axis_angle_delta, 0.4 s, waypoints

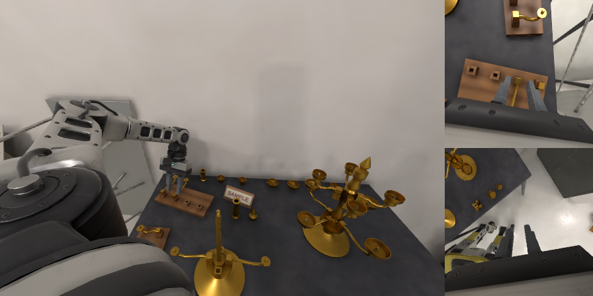R 333 -299 370, 19 7 -98, 35 -94 0, 24. L 270 539 70, -33 -17 -93, -46 89 1, 33. Base. Head 48 33. Camera 99 67 558, 56 63 -54, 75 -66 0

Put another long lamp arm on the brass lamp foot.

right position: 0.0 0.0 0.0
left position: 0.1 0.0 -2.1; rotation: 0.05 -0.99 -0.15 0.1
base: 0.0 0.0 0.0
